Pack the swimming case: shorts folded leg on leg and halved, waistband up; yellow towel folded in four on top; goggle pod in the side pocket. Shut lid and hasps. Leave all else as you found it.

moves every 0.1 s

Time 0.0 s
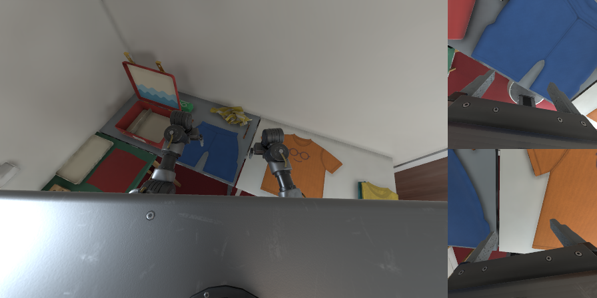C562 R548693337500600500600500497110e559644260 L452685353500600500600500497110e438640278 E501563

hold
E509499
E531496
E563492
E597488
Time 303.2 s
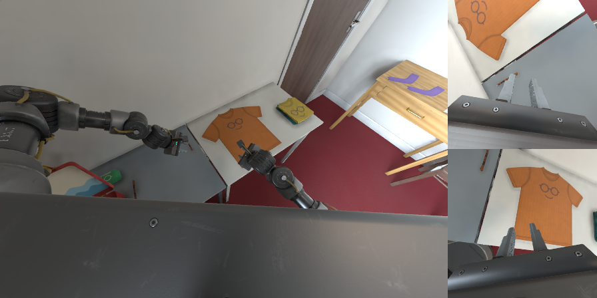C561 R519672341479579558555460574030e585642254 L447674351530591530483536408030e375573320 E503561

R499500500 L499500499 B500500487
R498500500 L498500499500499500500
hold
hold
hold
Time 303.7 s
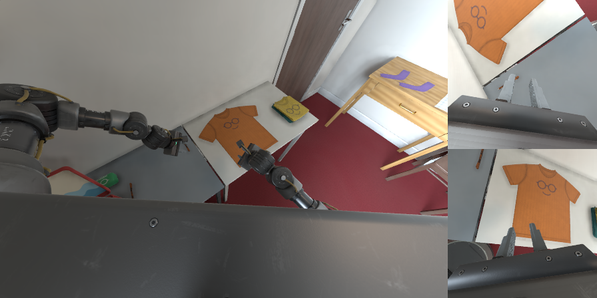C561 R519672341479579558555460574030e585642255 L446674351530590530484536408030e376572320 E503561

hold
L499500500500500501540
L494500499499499503540
L488500499498497505540
L484501499497496508540
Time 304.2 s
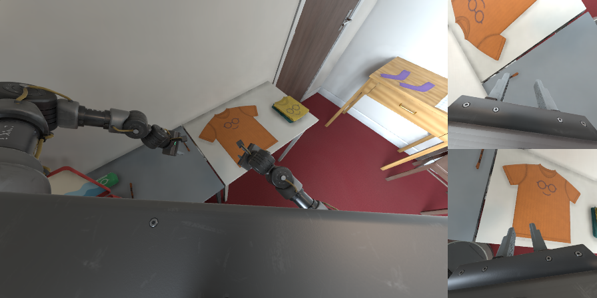C561 R519672341479579558555460574030e585642255 L443674350525592530484534407059e376572320 E503561

L481501499496495509533
L479502498496495510500
L476502498495494511500
L474503497495494512500
L472503496494494513500
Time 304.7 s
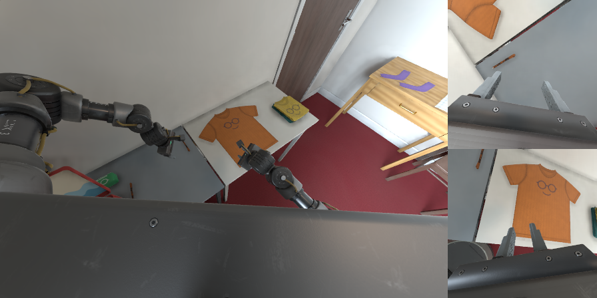C561 R519672341479579558555460574030e585642255 L432675349505597524488524404084e380569324 E503561

L471504495494493514500
L469504496494493515500e513502508
L467505495494493516500e513505507
L465505494494493516500
L464506493494492516500
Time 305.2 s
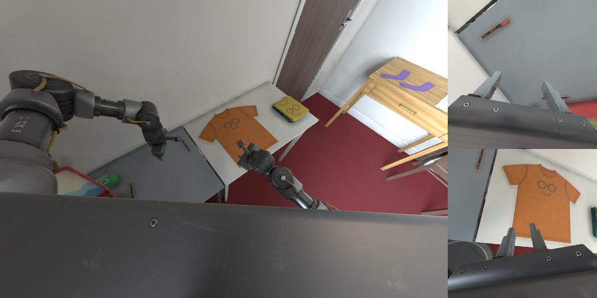C561 R519672341479579558555460574030e585642255 L416678347478597513495512401084e386569327 E503561

L463507492493492516500
L462507492493491517500
L461507491493492517500
L460507491494491515500
L459508490495490512500e506510500
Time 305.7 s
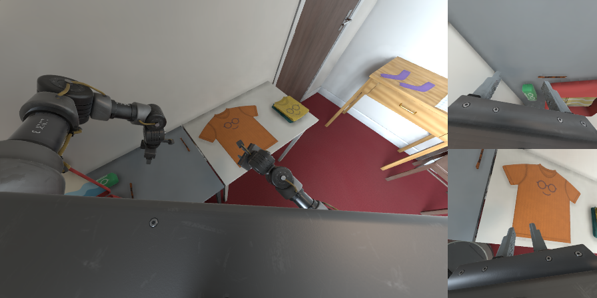C561 R519672341479579558555460574030e585642255 L396681343453588497508501400084e392574329 E503561

L459509490497489508500
L459509490498488506500
L460510489499488504500
L460511488499488504500
L461511488499488503500
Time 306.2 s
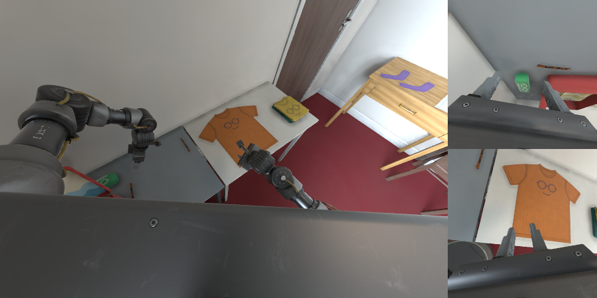C561 R519672341479579558555460574030e585642255 L377687337447583484528499404084e388579326 E503561

L461511488499489503500
L463511489499490503500
L465511489499490503500
L467511490499490503500
L469511490499491503500
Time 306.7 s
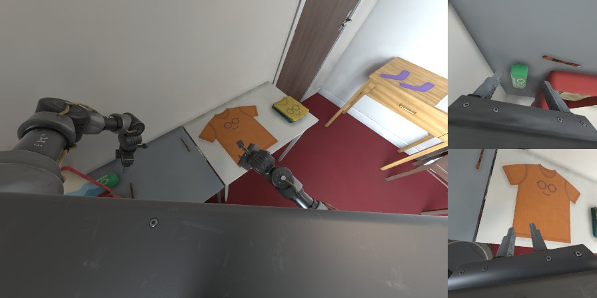C561 R519672341479579558555460574030e585642255 L359692332447580472545499411084e384585321 E503561

L471510490499492503500
L474509491500493503500e497517490
L476508492500494502500e496517489
L479507492499494502500
L487504495
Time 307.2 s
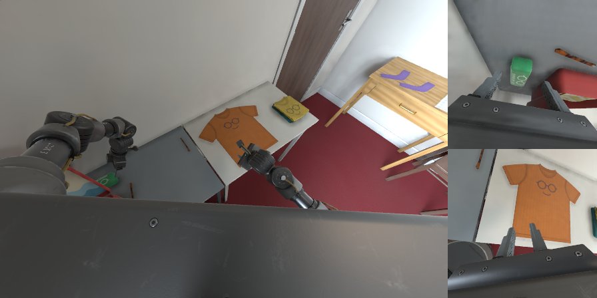C561 R519671341479579558555460574030e585642255 L347696328448578465555500417084e384593317 E503561

hold
L500500500
L500499500
hold
L498501499
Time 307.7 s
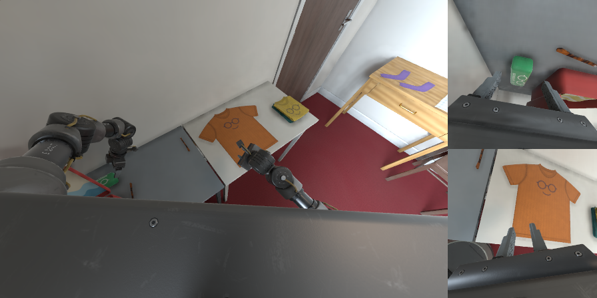C561 R519672341479579558555460574030e585642255 L346696328447577465555500417084e384594317 E503561

L494505497
L490508494500499500500
L487510493
L485512492e500515490
L484515490500499500500
